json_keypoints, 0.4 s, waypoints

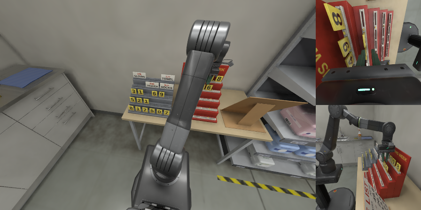R 605 -225 265, 0 0 -100, -100 -1 0, 18. Base. Camera -89 13 702, 67 12 -73, 18 -98 0
{"arm": {"points": [605.4, -225.0, 384.6, 623.9, -224.6, 264.6, 586.2, -224.8, 264.7]}, "base": [0.0, 0.0, 0.000]}

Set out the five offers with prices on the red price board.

{"arm": {"points": [550.5, -95.5, 354.4, 568.9, -95.1, 234.4, 531.1, -95.3, 234.5]}, "base": [0.1, -0.1, 0.001]}
